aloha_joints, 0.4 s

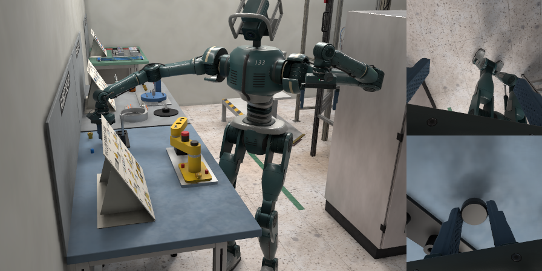R joints 71 65 -87 47 -86 74 -34, 456 -616 888, 0 0 -100, 25 -97 0, 33. L joints 116 87 -86 120 -73 115 -123, 311 390 1168, 0 0 -100, 34 -94 0, 110. Torso joints 451. Base. Camera 1828 779 1608, -80 -48 -35, -51 86 0
[2.019, 1.512, -1.495, 2.086, -1.266, 2.004, -2.153, 1.00, 1.232, 1.140, -1.517, 0.823, -1.503, 1.289, -0.588, 0.30, 0.451, 0.000, 0.000, 0.000]

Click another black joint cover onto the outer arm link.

[2.019, 1.512, -1.495, 2.086, -1.267, 2.004, -2.153, 1.00, 1.373, 1.229, -1.489, 1.027, -1.576, 1.449, -0.462, 0.00, 0.451, 0.000, 0.000, 0.000]
